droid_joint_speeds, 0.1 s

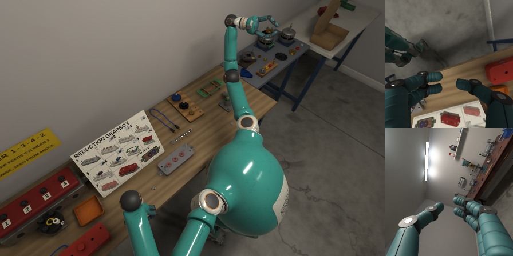R joints 103 72 24 55 49 101 5, 172 -621 588, -99 -2 12, -12 34 -93, 17, tips 0 -18 146, 12 16 146, -12 16 146. L joints 135 125 -82 131 -62 106 89, 297 397 198, -1 0 -100, 62 78 -1, 22, tips 0 20 129, 12 -19 130, -12 -19 130. Torso joints 385. Base. Camera 10 514 1195, 28 -52 -81, -87 -50 2

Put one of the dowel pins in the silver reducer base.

[-0.53, 0.72, -0.90, -0.65, -0.14, 0.00, 0.19, 0.86, 0.000, 0.000, 0.000, 0.000, 0.000, 0.000, 0.000, 0.000, 0.000, 0.00, 0.00, 0.02, 0.00, 0.01, 0.01, 0.00, 0.82, 0.000, 0.000, 0.000, 0.000, 0.000, 0.000, 0.000, 0.000, 0.000, -0.003, 0.000, 0.000, 0.00]
